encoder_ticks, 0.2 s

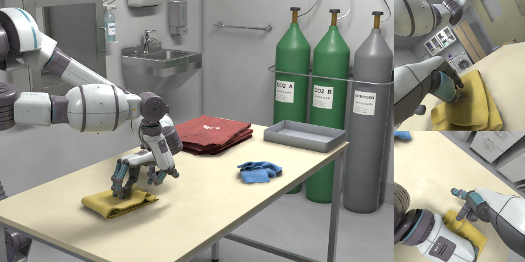R joints 101 5 -86 63 76 -86 58, 764 152 88, -57 0 -82, 82 0 -57, 0, tips 81 108 104, 24 68 156, 8 54 93. L joints 65 41 -51 83 123 -63 -81, 694 91 39, -2 -53 -85, 3 85 -53, 4, tips 21 -46 153, 30 -70 154, 6 -71 155. Torso joints 471. Base. Camera 1885 -1125 764, -56 77 -29, 81 59 0
3199,2110,1066,2767,2909,1075,2706,0,81,108,104,24,68,156,8,54,93,2784,2512,1471,2996,3442,1332,1123,4,21,-46,153,30,-70,154,6,-71,155,471,0,0,2048

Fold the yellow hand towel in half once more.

3198,2118,1067,2775,2908,1074,2705,0,40,57,100,19,66,154,8,54,93,2784,2512,1471,2996,3442,1332,1123,7,22,-44,154,30,-70,154,6,-70,155,471,0,0,2048
